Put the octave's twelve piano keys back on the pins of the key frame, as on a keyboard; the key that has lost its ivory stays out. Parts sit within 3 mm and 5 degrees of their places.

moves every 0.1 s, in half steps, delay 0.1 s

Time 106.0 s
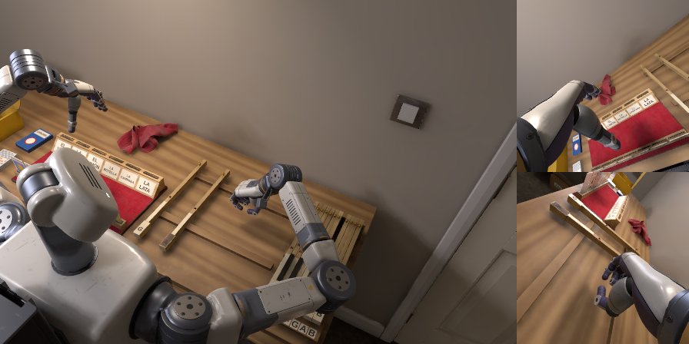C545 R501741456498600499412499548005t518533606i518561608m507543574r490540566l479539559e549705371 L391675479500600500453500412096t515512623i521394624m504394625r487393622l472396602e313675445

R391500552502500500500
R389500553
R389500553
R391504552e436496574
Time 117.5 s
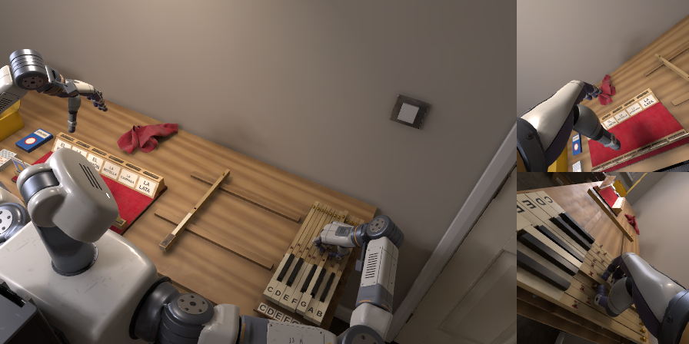C545 R563744420496599515412490547003t518533606i519559609m507543569r490541561l478540555e558701330 L391675479500600500453500412096t515512623i521394624m504394625r487393622l472396602e313675445

Rt497481504i497520501m500500503r500500502l500499502
Rt496483503m500500504r500500503l501499503
Rt496484502m500500504
Rt497488501r500500502l500500502
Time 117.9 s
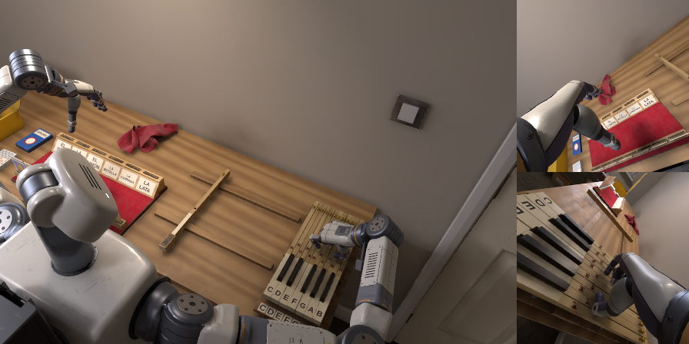C545 R563743420497599515412490547027t515518608i516577609m507543571r490541563l478539557e558701330 L391675479500600500453500412096t515512623i521394624m504394625r487393622l472396602e313675445

Rt499491501r500500502
R504502500t500493501l500500501
R504494500t501495501
R502470498t502497502e502484496
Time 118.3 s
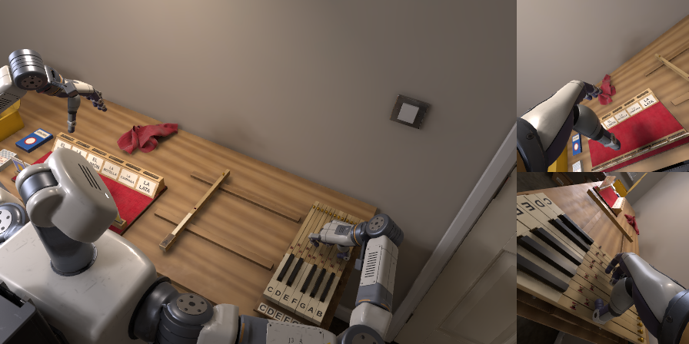C545 R563743420497599515412490547038t513509609i516580609m507543574r490541565l478539559e558701330 L391675479500600500453500412096t515512623i521394624m504394625r487393622l472396602e313675445

R498438496t502502501
R493412489t502507498
R488404479t501508498
R482402466t500505498
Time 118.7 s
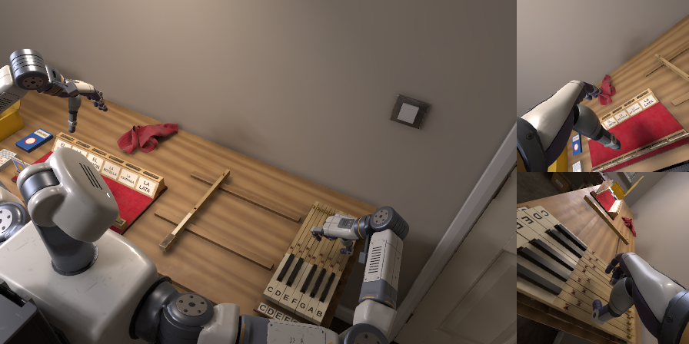C545 R563732419497599515412490547037t515509610i516580609m507543574r490541566l479539559e559697329 L391675479500600500453500412096t515512623i521394624m504394625r487393622l472396602e313675445

R477404456
R477420456
R482440466
R488464481
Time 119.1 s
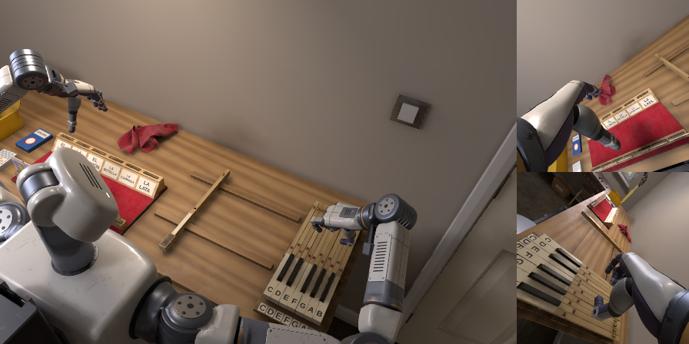C545 R559714411497599515412490547032t515514608i516580609m507543574r490541566l479539559e559692323 L391675479500600500453500412096t515512623i521394624m504394625r487393622l472396602e313675445

hold
hold
R500500500
hold
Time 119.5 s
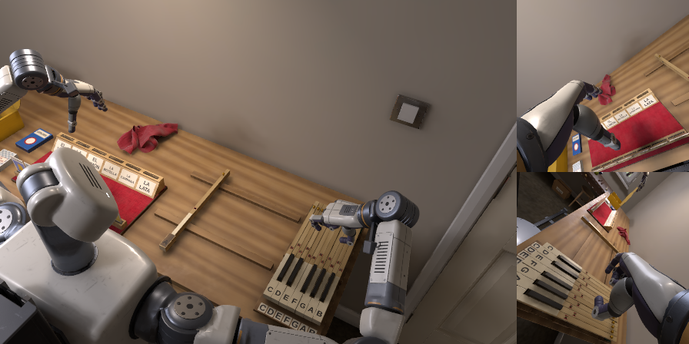C545 R557709409497599515412490547032t515514608i516580609m507543574r490541566l479539559e559691321 L391675480500600500453500412096t515512623i521394624m504394625r487393622l472396602e313675445

hold
hold
hold
hold
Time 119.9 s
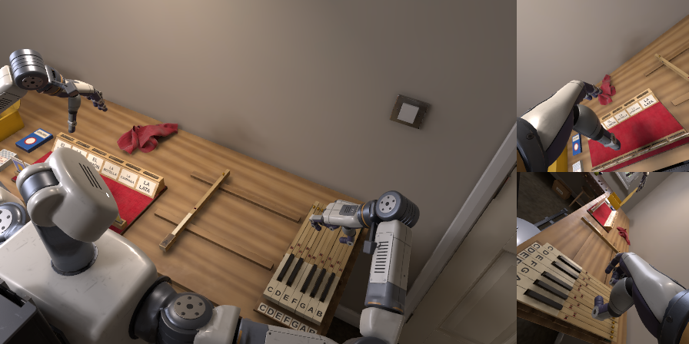C545 R557709409496599515412490547032t515514608i516580609m507543574r490541566l479539559e559691321 L391675479500600500453500412096t515512623i521394624m504394625r487393622l472396602e313675445

hold
hold
hold
hold
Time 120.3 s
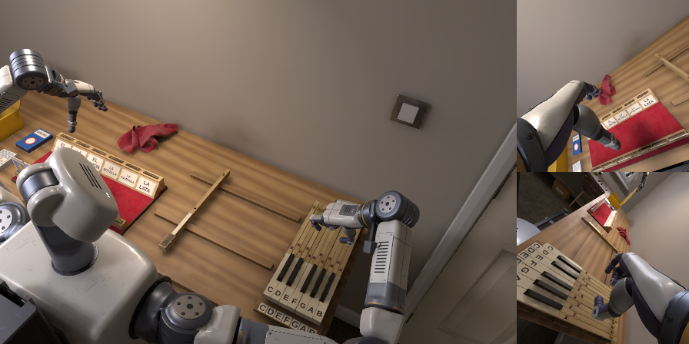C545 R557709409496599515412490547032t515514608i516580609m507543574r490541566l479539559e559691321 L391675479500600500453500412096t515512623i521394624m504394625r487393622l472396602e313675445

done
